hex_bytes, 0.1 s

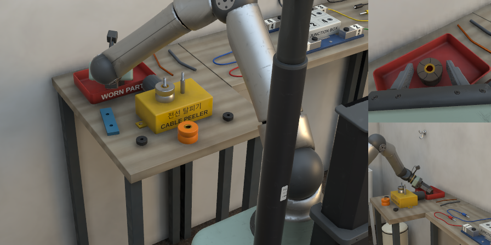R -183 872 1462, -1 55 83, 100 0 2, 66. Camera 911, 1 58 82, 100 -1 0

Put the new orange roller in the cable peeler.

87D8037AB80080080066D
